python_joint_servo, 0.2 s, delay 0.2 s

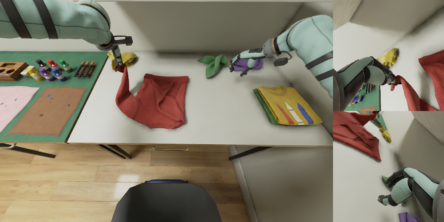R joints 67 68 -30 81 118 -86 0, 635 -316 892, 0 0 -100, 69 72 0, 33, tips 13 16 104, 17 62 106, 3 62 105. L joints 128 62 -111 95 97 -71 101, 654 202 924, 0 0 -100, -96 -29 0, 0, tips 14 -34 106, 18 -43 106, 4 -34 101. Torso joints 131. Base. Head 0 41. Camera 222 0 1220, 53 0 -85, 0 -100 0
right.servo_j([1.176, 1.193, -0.516, 1.405, 2.052, -1.508, 0.004])
right.gripper.move(0.033)
right.move_thumb(0.013, 0.016, 0.104)
right.move_index(0.017, 0.062, 0.106)
right.move_middle(0.003, 0.062, 0.105)
left.servo_j([2.233, 1.086, -1.929, 1.651, 1.690, -1.246, 1.767])
left.gripper.move(0.000)
left.move_thumb(0.014, -0.034, 0.106)
left.move_index(0.018, -0.043, 0.106)
left.move_middle(0.004, -0.034, 0.101)
torso.move(0.131)
base.move(0.000, 0.000, 0.000)
head.move(0.001, 0.722)

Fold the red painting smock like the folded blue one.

right.move_middle(0.003, 0.063, 0.105)
left.servo_j([2.285, 1.003, -1.899, 1.629, 1.769, -1.312, 1.801])
left.move_thumb(0.019, -0.079, 0.076)
left.move_index(0.014, -0.013, 0.087)
left.move_middle(0.005, -0.028, 0.096)
head.move(0.000, 0.722)
